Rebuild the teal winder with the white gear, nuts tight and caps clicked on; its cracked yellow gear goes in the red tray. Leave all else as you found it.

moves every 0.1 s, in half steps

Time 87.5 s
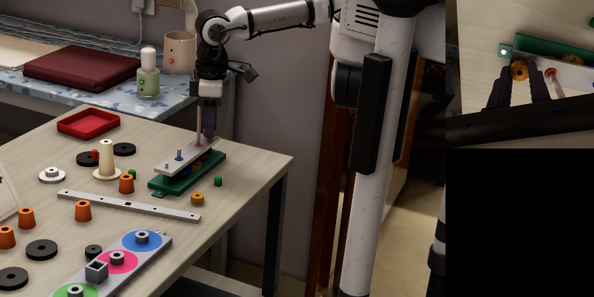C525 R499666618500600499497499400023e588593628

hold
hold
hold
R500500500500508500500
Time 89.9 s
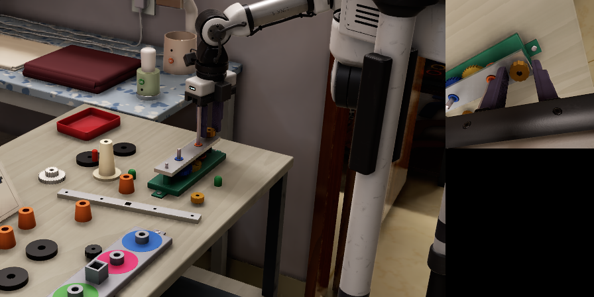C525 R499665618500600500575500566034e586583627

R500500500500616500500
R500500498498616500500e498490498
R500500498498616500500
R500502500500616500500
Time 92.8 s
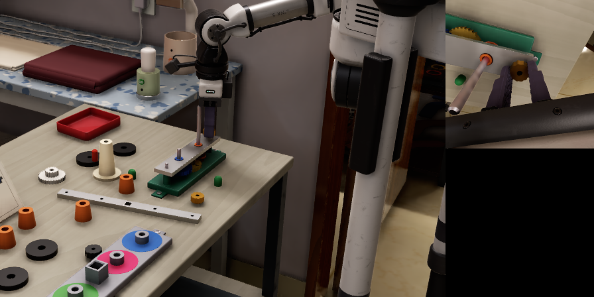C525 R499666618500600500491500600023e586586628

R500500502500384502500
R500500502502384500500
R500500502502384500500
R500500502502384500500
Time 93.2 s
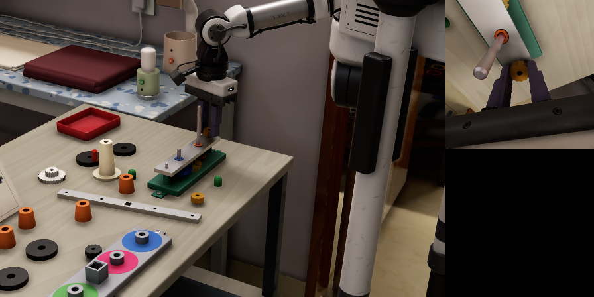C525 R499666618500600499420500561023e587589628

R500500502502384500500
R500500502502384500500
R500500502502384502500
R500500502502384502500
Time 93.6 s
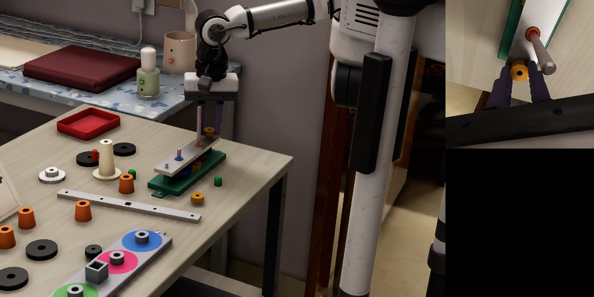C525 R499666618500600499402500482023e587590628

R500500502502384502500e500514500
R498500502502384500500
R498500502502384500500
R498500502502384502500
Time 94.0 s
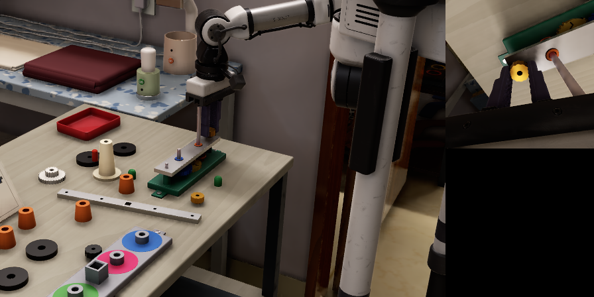C525 R499666618500600499447500415023e587592628

R500500502502392502500
R500500502502430500500
R500500502502472500500
hold
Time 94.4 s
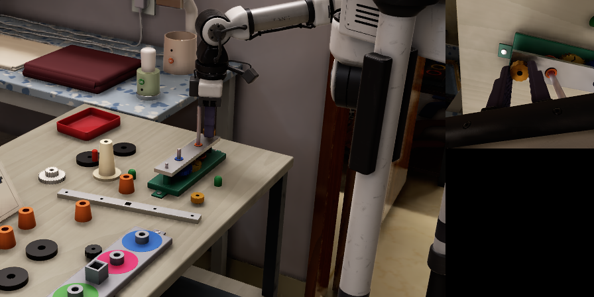C525 R499666618500600500497500400023e588593628

hold
R498500502500500500511
hold
hold
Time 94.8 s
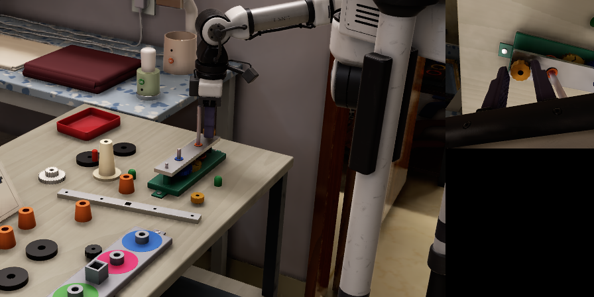C525 R499666618500600499497499400034e588593628

hold
R500500498500508500500
R502500498500546500500
R502500500500588500500
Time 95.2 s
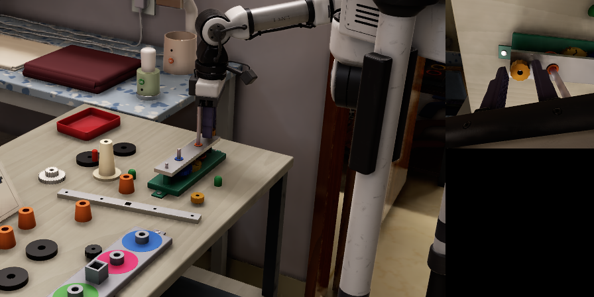C525 R499666618500600500484500401034e588593628

R500500500500612500500e500498500
R500500500500616500500
R500500500500616500500
R500500500498616500500
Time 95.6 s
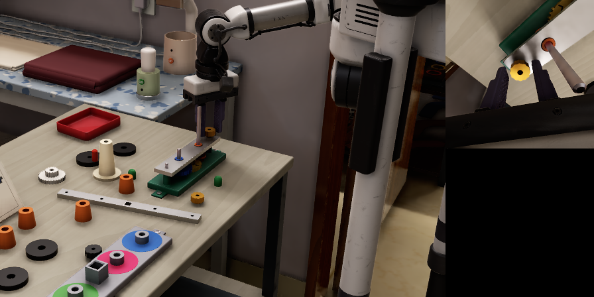C525 R499665618500600500412500452034e587592628

R500500500498616500500
R500500500500616500500
R500500500500616500500
R500500500500616502500
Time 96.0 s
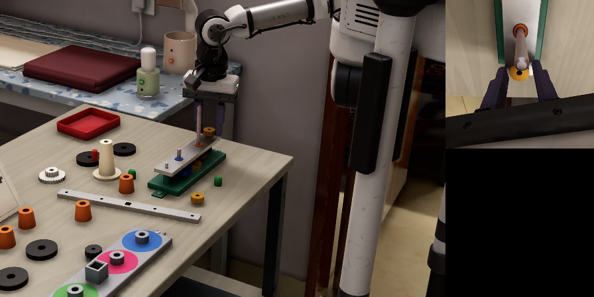C525 R499666618500600500406500533034e587589628

R500500500500616500500
R500500500498616500500
R500500500498616500500
R500500500500616500500
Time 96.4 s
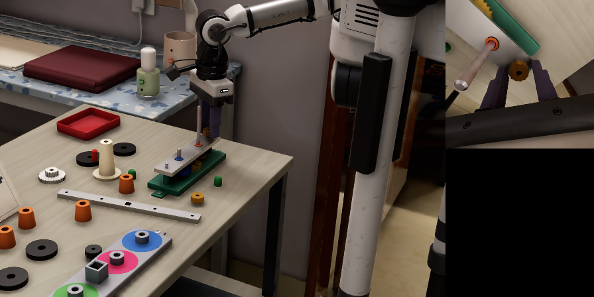C525 R499666618500600500452500588034e587587628

R500500500500616500500e500496500
R500500500500616500500
R500500500500616500500
R500500500500616500500
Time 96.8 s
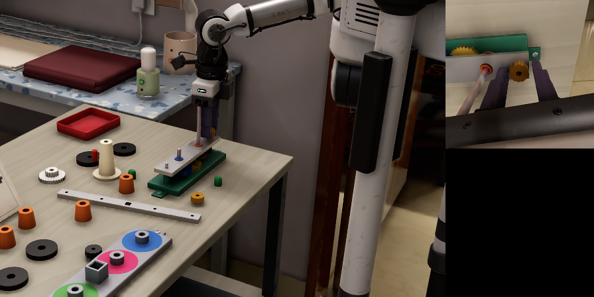C525 R499665618500600500542500591034e586585628

R500500498500616500500
R500500500498616500500
R500500500498616500500
R500502500500616500500
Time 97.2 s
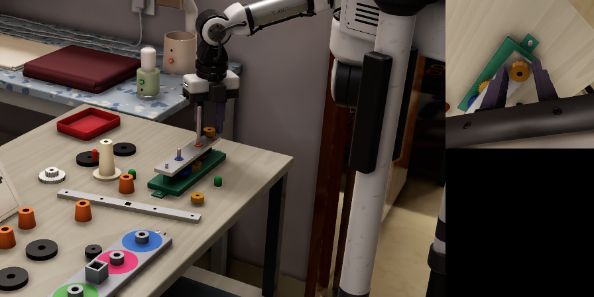C525 R499666618500600499596500529034e586582627

R500500498500616500500
R500500500500616500500
R500500500500616500500
R500500500500608500500
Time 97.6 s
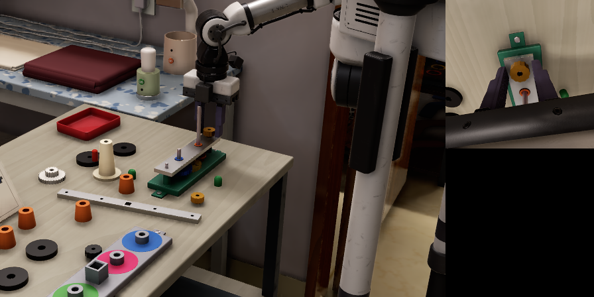C525 R499666618500600500591500458034e584578626

R500500500498568500500
R500500500498526500500
hold
R500500500500500500466
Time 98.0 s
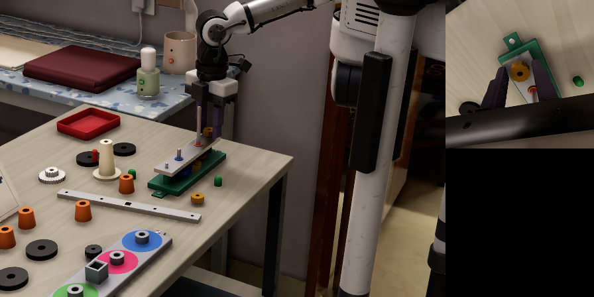C525 R499666618500600500574500432034e584577626

hold
hold
hold
hold
hold
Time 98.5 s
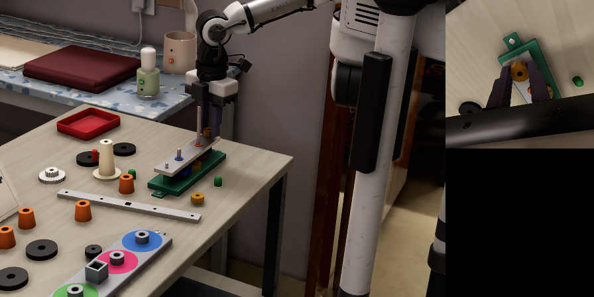C525 R499666618500600500574500432023e584577626

R500500500500492500500
R500500500502454500500
R500500500502412500500
R500500500500390500500
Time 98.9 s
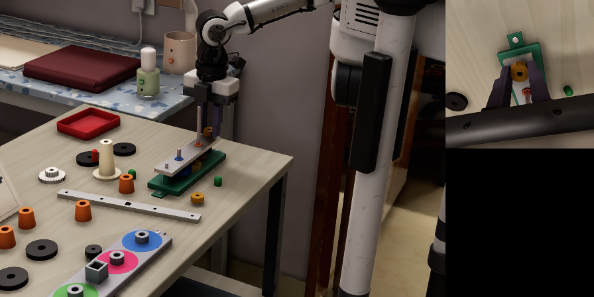C525 R499666618500600500591500459023e584578626

R500500500500384500500
R500500500502384500500
R500500500502384502500e508524503
R500500500500384502500
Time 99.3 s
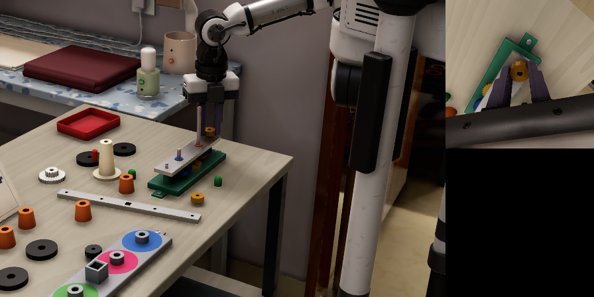C525 R499666618500600500592500539023e585582627

R500500500500384500500
R500500500500384500500
R500500500500384502500
R500500500500384502500
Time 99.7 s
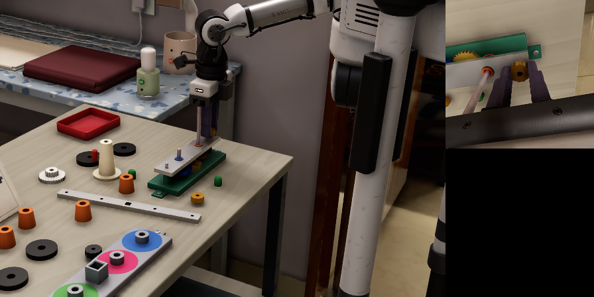C525 R499666618500600500532500595023e586585627

R500500502502384500500
R500500502502384500500
R500500502500384500500
R500500502502384500500
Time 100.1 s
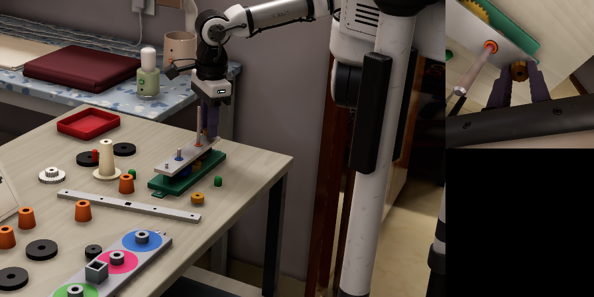C525 R499666618500600499452501588023e586587628

R500500502502384502500e508518501
R500500502500384502500
R500500502502384500500
R500500502502384500500
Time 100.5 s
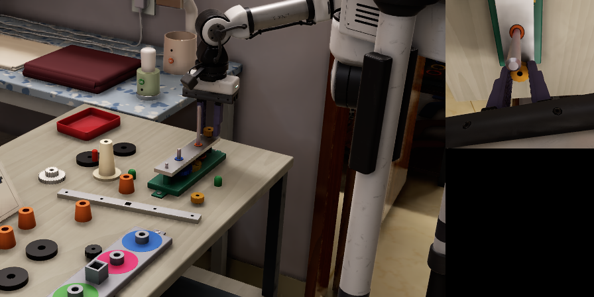C525 R499666618500600499406500533023e587590628

R500500502502384502500
R500500502502384502500
R498500502502384500500
R498500502502384500500
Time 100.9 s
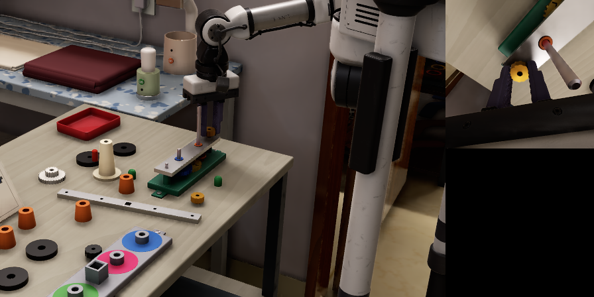C525 R499666618500600500417500444023e587591628

R498500502502384502500
R498500502502384502500e502510500
R498500502502392502500
R498500502502430500500
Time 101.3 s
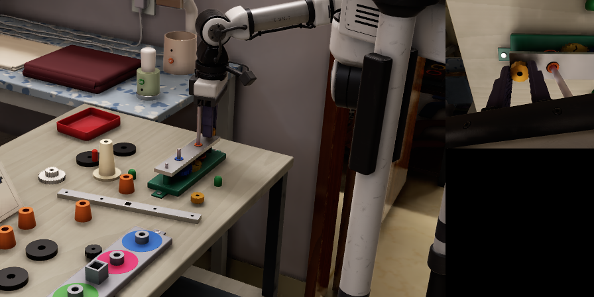C525 R499666618500600499484500401023e588593628

R498500502502472500500
hold
hold
R498500502500500502511
